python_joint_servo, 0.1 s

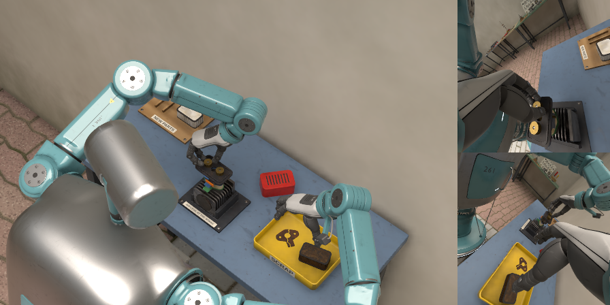R joints 116 66 -89 110 127 -74 -47, 439 -228 183, 0 1 -100, -1 100 1, 96, tips 15 -11 123, 21 104 124, 4 104 125. L joints 126 3 -109 77 126 -115 -166, 459 76 167, 0 0 -100, 58 -82 0, 16, tips 17 -29 124, 21 -58 124, 3 -61 125. Torso joints 209. Base. Camera -411 -739 1680, 47 41 -78, 66 -75 1
right.servo_j([2.028, 1.156, -1.557, 1.919, 2.212, -1.299, -0.820])
right.gripper.move(0.096)
right.move_thumb(0.015, -0.011, 0.123)
right.move_index(0.021, 0.104, 0.124)
right.move_middle(0.004, 0.104, 0.125)
left.servo_j([2.207, 0.047, -1.908, 1.344, 2.205, -2.015, -2.894])
left.gripper.move(0.016)
left.move_thumb(0.017, -0.029, 0.124)
left.move_index(0.021, -0.058, 0.124)
left.move_middle(0.003, -0.061, 0.125)
torso.move(0.209)
base.move(0.000, 0.000, 0.000)

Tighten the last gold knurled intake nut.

right.servo_j([2.025, 1.157, -1.558, 1.919, 2.211, -1.297, -0.822])
right.move_thumb(0.016, -0.011, 0.123)
right.move_middle(0.004, 0.105, 0.125)
left.servo_j([2.210, 0.046, -1.922, 1.308, 2.257, -2.012, -2.832])
left.gripper.move(0.027)
left.move_thumb(0.015, -0.024, 0.124)
left.move_index(0.021, -0.067, 0.125)
left.move_middle(0.003, -0.067, 0.125)
torso.move(0.210)
